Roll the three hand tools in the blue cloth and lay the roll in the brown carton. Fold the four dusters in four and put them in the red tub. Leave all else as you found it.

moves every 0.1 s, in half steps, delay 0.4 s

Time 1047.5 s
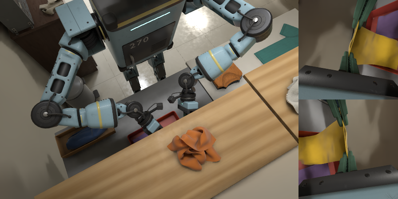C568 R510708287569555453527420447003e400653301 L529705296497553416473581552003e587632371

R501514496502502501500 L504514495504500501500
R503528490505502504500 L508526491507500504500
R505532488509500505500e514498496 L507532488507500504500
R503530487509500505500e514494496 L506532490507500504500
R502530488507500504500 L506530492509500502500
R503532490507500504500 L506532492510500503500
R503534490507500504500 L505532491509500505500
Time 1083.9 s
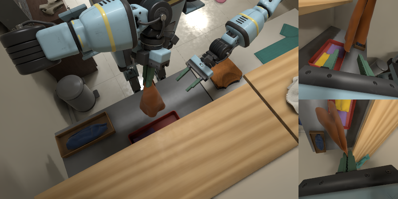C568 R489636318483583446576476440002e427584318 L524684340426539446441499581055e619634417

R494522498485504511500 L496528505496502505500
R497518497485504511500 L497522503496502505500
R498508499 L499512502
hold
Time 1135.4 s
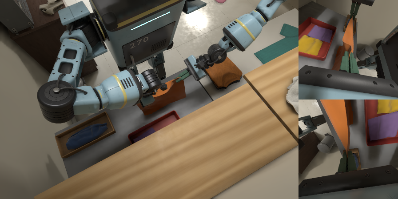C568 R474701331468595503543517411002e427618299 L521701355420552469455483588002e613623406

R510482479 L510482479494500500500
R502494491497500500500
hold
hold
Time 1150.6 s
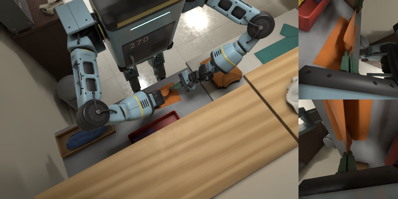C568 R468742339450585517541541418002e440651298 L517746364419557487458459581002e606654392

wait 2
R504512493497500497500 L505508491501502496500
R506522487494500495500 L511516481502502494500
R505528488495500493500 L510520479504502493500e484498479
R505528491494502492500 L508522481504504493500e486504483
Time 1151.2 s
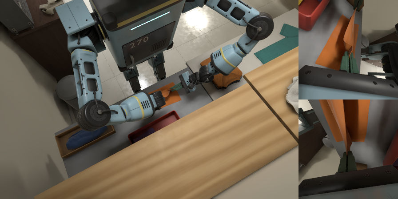C568 R469743339450585516541540418002e441652299 L518746364419557488459459581002e605654390

R504528493491502492500e490524502 L507524485502504494500
R502528494491500492500e482532503 L506524490504502495500
R500518497494500495500e487522503 L504516495
L501506498
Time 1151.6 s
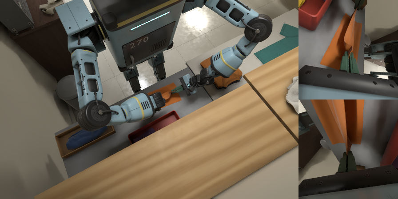C568 R470747337452587514542536417002e441654299 L519749360421561490458459581002e602653386

hold
R502500501
hold
hold
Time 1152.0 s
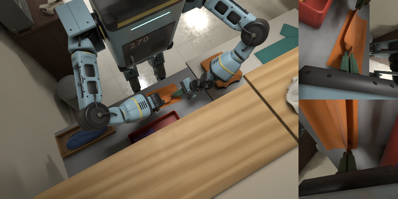C568 R470753336457590509543530415002e438659299 L521754358423563493459459581002e599655383

hold
hold
hold
R498500499500500500524 L500500500500500500524
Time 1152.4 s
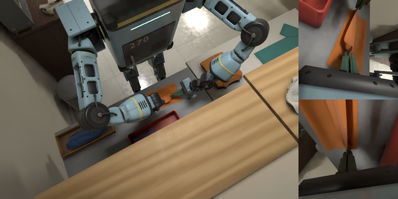C568 R470753336457590509543529415002e439659299 L521754358423563493459459581002e599655383

hold
R500500500
hold
hold
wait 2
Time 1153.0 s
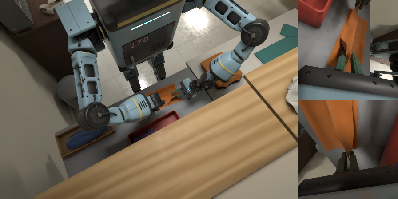C568 R470753335457590509543529415016e438659299 L521754358423563493459459581024e599655383

hold
R496486492 L518494497e513496513
R496470483 L535490496e520490522
R494462482 L541486495e520484522
R492462488 L535482498e519482521
R491464492 L533478499e519480521
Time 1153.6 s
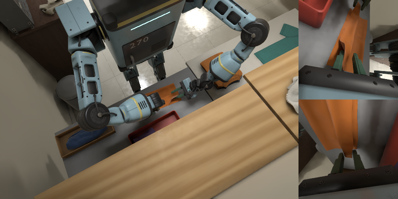C568 R470752335457590509543529415026e438659299 L521754358423563493459459581026e599655383

R492462491 L528474500e519478521
R491462492 L527470502e520476522
R492460494 L526466503e519474524
R494460495 L524462502e518470525
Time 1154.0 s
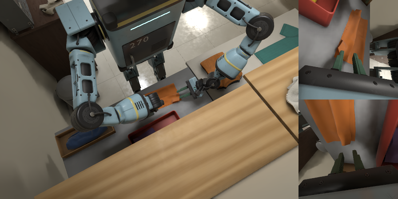C568 R469744332457590509543529415026e435653298 L529750357423563493459459581026e604652388

R493462496 L519460503e516470524
R496478499 L510476503
R498492499
hold
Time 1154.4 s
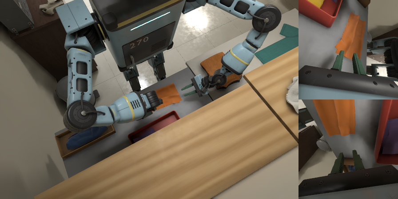C568 R467736330457590509544529415026e431647297 L536743358423564493458459581026e608646393

hold
hold
hold
hold
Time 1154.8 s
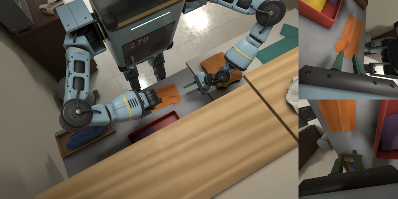C568 R466731330457590509544529415026e428644296 L537739358423563493459459581026e610642396

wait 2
R512502510495514496515 L506490502493498502539
R525502521490528494500 L512478505488498505500e526506550
R529502527488534493500 L516474506488496505500e529512561
R531504526488534493500 L518476507488496505500e527512562
R531506526488532493500 L516476506486496507500e522512561
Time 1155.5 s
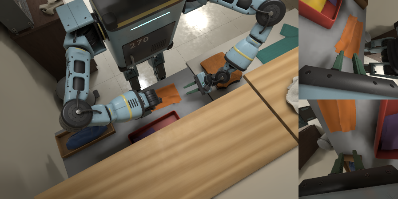C568 R466732330457590509542529414026e429644296 L538739358423563492459459581027e610642396

R531506526486532491500 L516472503486496507500e518512559
R531506529489534491500 L517474504488496505500e515514560
R531508529489534491500 L516476506489496507500e512516560
R532508527488532493500 L515474504486496507500e511516559
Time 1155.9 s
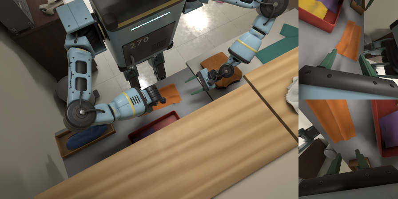C568 R473732336465593510520518404041e431646296 L541733360421559484458466584065e616644408

R534508528488532493500 L515474504486498507500e508516556
R532510530488532493500 L516474506488498505500
R535508530489532491500 L517470504486496507500
R534512531491534492500 L515474504488496508500
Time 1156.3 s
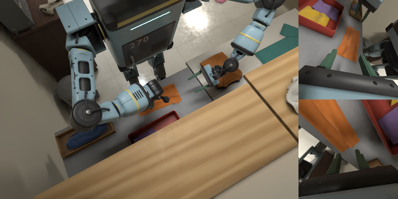C568 R479734341472596510499510400041e435648297 L544728360419554477457471586065e619647421

R534512531492536494500 L515474504487498510500
R535512532494534495500 L516472503487498510500
R537514534495534493500 L517470504487498510500
R536518535495536493500e534526515 L517470504485498511500
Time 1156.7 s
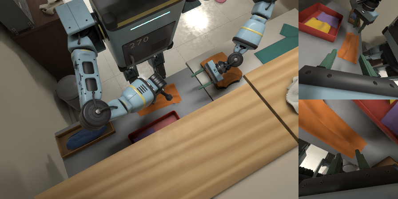C568 R486736348480598507475502403041e442652299 L548722361417547470456478587065e621649433

R536522535495536493500 L516470503485498511500
R537524536494534495500 L516472503487498510500
R539524538494534495500 L517470501487498510500
R540526539494534492500 L519470503485498511500
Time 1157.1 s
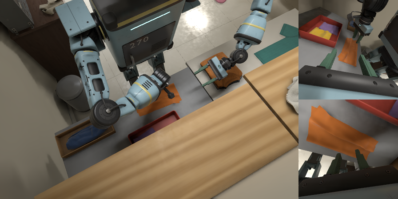C568 R494738355486599506450498413041e449658301 L552716362415538464456484588065e621650441

R542528538494536492500 L517470501485498511500
R540528539495536493500 L517470501485498511500
R540530539495534493500e536534535 L516470503487500510500
R540532539495534493500 L517470504487500510500
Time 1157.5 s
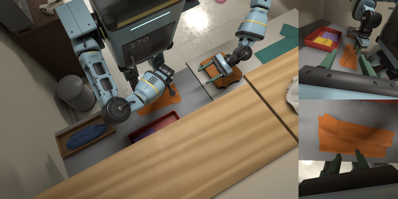C568 R503744364492600505426497432041e457665306 L556708363413526459456491589065e620651447

R539530538495532493500 L517472501487498510500
R523518525497520497500 L510482501492498506500
R508504509498506499500
hold
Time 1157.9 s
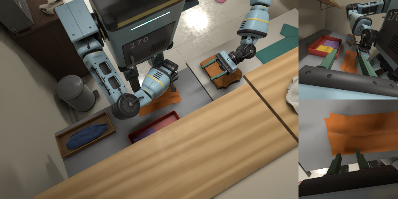C568 R513751373498600502411499455041e465674314 L559702364411515456455497589065e620651451

R498500499
hold
hold
R499502502
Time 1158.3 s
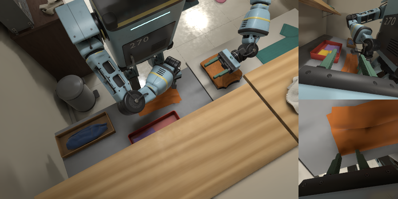C568 R517754377500600500406500466041e469679320 L562698364411509455454500589065e619651453

R496506502
R495510503
R496510502
R496510502
R496510502
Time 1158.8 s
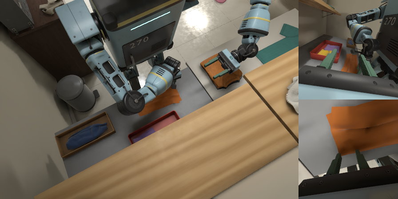C568 R517754377500600500406500466041e469679319 L561699364411509455454500589065e619651453

R499512502
R500512500
R500510500
R500510500
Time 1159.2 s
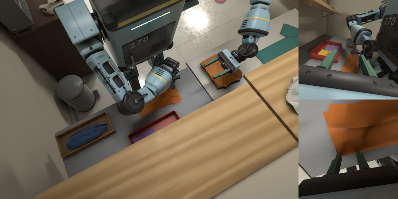C568 R516756378500600500406500466041e468680320 L561699364411509455454500589065e619651452

R500512500
R500512500
R500510500
R500500500
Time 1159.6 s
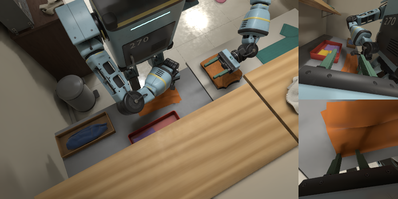C568 R516759378500600500406500466041e468682321 L561699364411509455454500589065e619651452

hold
hold
hold
hold
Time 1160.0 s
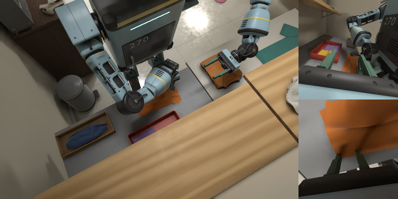C568 R516760378501600500406500466041e468682321 L561698364411509455454500589065e619651452

hold
R500502500500500500495
R498502499
R496504499500500500495
R496504499
R496504499502500501497
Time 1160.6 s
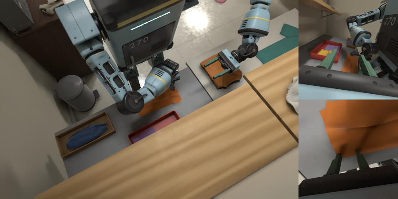C568 R516760378500600500406500466041e468683321 L561699364411509455454500589065e619651452

hold
R498504499499500502500
hold
hold
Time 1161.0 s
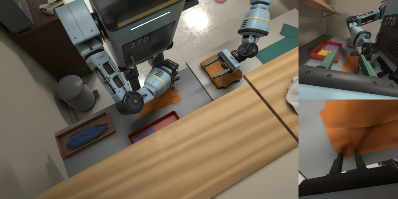C568 R515760378501600500406501466032e467683321 L561699364411509455454500589065e619651453

R496504499500500500495
hold
R494506498500500503495
hold
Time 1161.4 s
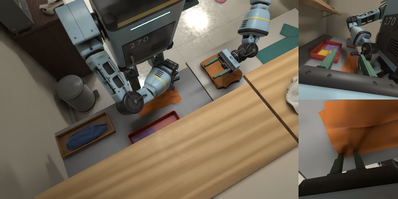C568 R515760378501600500406500466029e467683321 L561699364411509455454500589065e619651452

R494506498499500502497
hold
hold
R497506497502500501495
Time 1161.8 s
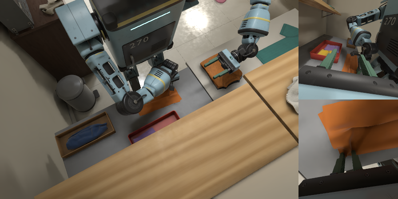C568 R515760378501600500406501466020e467683320 L561699364411509455454500589065e619651452

hold
R494506498499502502497
hold
R494504498499500502497
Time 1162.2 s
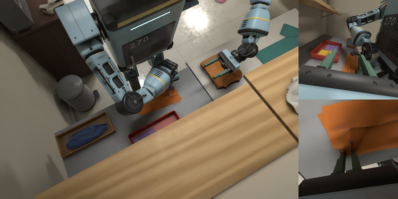C568 R514760377501600500406501465017e467683320 L561699364411509455454500589065e619651452

hold
R497504497502500501505
hold
hold
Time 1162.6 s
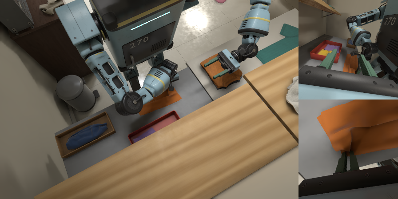C568 R514760377501600500406501466010e466683320 L561699364411509455454500589065e619651452

hold
hold
R498506499500500500497
R497506497
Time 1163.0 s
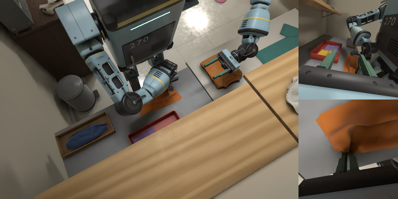C568 R514760377500600500406500466009e466683320 L561699364411509455454500589065e619651452

hold
R494504498499500502497
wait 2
R495488496
R492474494
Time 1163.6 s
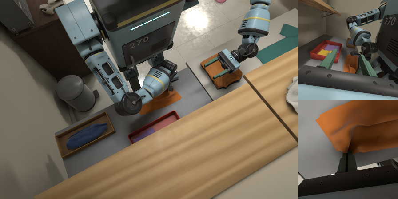C568 R514760377501600500406501466003e466683320 L561699364411509455454500589065e619651453

R494468492502502501504
R494466492
R495466493499498502500
R495466493499494502500
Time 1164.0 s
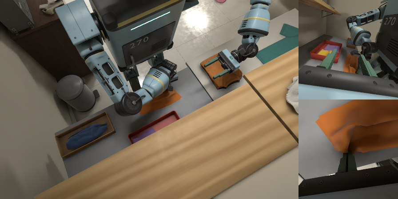C568 R513760377500600500406500465002e465682319 L561699364411509455454500589065e619651452

R496466492500490500500
R495466491500488500500e500470484
R495466491500488500500
R495466491502488501500
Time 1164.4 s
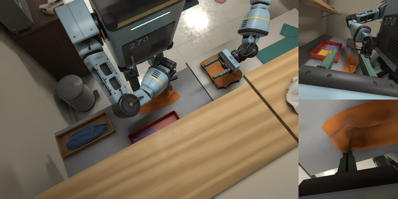C568 R511752375500600500406500466002e464679316 L561698364411509455454500589065e619651453

R495466488500488500500
R496466486500488500500
R497468487499490502500
R496470489499490502500
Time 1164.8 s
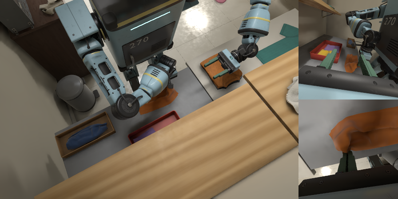C568 R510744373500600500409500458002e464673313 L561698364411509455454500589065e619651452

R498482493
R500494497500498500500
hold
hold
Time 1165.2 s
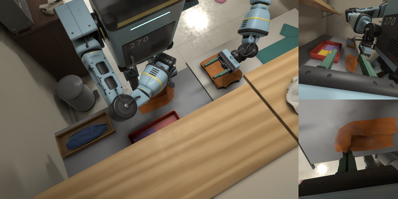C568 R509737370500600500413500450002e463667310 L561699364411509455454500589065e619651452

hold
hold
hold
hold
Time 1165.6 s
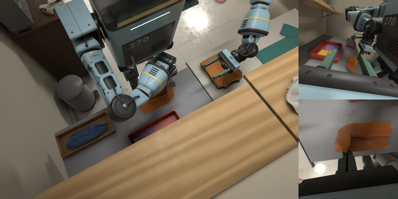C568 R509734369500600500415499448002e463666309 L561699364411509455454500589065e619651452

hold
hold
hold
hold
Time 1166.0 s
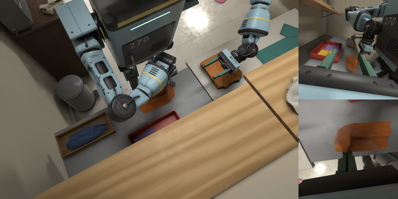C568 R509734369500600500415499448002e463666309 L561699364411509455454500589065e619651452

hold
hold
hold
R492474488500488500500 L502500501499500502500
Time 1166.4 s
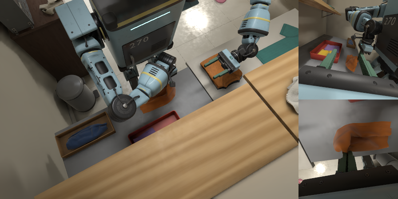C568 R509734369500600500415499448002e463666309 L561699364411509455454500589065e619651452

R487448476500474500500 L503498503497500503500
R486438473502470501500e479442475 L504498501499500504500
R485438474502472501500e480444478 L504498501499500504500
R487438476500472500500 L503498500496500505500
R488440477499472502500 L502498501496500505500
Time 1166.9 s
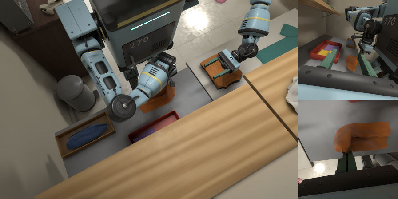C568 R508732368500600499417499445002e462664308 L562699364411508455455500589065e619651452

R491438477499472502500 L500496500499500504500
R491438477502472501500 L500498500499500504500
R492440478500472500500 L500498500498500506500
R495440481497472500500 L500496500496500507500
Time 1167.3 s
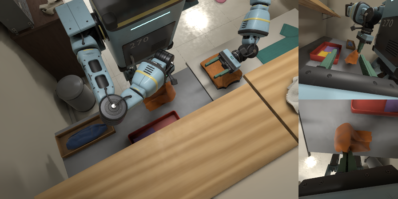C568 R505718363500600500431500427002e457652303 L562698364411505455454500589065e619651452

R498440480496472499500 L498496499495500509500
R498442480494472498500 L498494499494500510500
R495442481493472499500 L497494497494500510500
R497440482493472499500 L494492495495500512500
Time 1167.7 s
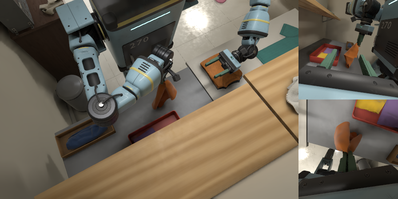C568 R503705357500600500448500414002e452643300 L562697364411501455455500589065e619652452

R500440482494472498500 L492494494494500513500
R500440482491472498500 L491494495493500512500
R501440483491472498500e485456503 L491492495494500510500
R500442484491474498500 L490490494494500513500
